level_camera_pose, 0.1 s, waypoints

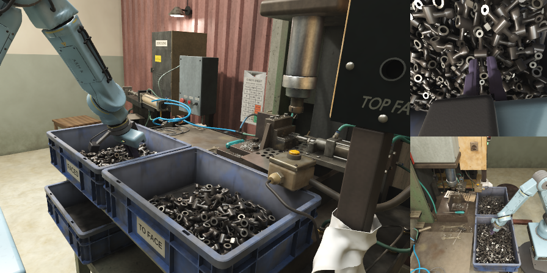R -214 312 831, 25 91 32, 79 0 -62, 12. Base. Camera 396, 1 29 96, 100 -4 0
R446578458525591532579500438012 B500500500

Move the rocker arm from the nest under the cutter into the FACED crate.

R446578458525591533578501438021
